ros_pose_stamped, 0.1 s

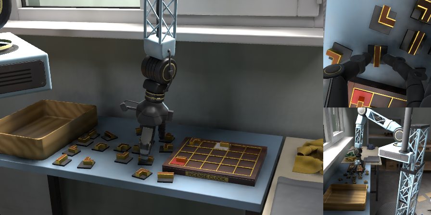R 517 128 38, -16 9 -98, 63 77 -4, 22, tips 0 -23 176, 30 124 157, 0 22 178, -30 124 157. Camera -61 -992 624, 47 82 -33, 86 -51 -3
pose: {position: {x: 0.5169, y: 0.1276, z: 0.0383}, orientation: {x: -0.336, y: -0.937, z: -0.013, w: 0.091}}
gripper: {position: 0.0216}
thumb: {thumb_x: 0.0000, thumb_y: -0.0234, thumb_z: 0.1761}
index: {index_x: 0.0303, index_y: 0.1244, index_z: 0.1573}
middle: {middle_x: 0.0000, middle_y: 0.0215, middle_z: 0.1780}
ring: {ring_x: -0.0303, ring_y: 0.1244, ring_z: 0.1573}

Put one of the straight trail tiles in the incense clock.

pose: {position: {x: 0.5172, y: 0.1278, z: 0.0303}, orientation: {x: -0.336, y: -0.938, z: -0.013, w: 0.090}}
gripper: {position: 0.0211}
thumb: {thumb_x: 0.0000, thumb_y: -0.0224, thumb_z: 0.1761}
index: {index_x: 0.0303, index_y: 0.1240, index_z: 0.1575}
middle: {middle_x: 0.0000, middle_y: 0.0218, middle_z: 0.1781}
ring: {ring_x: -0.0303, ring_y: 0.1240, ring_z: 0.1575}
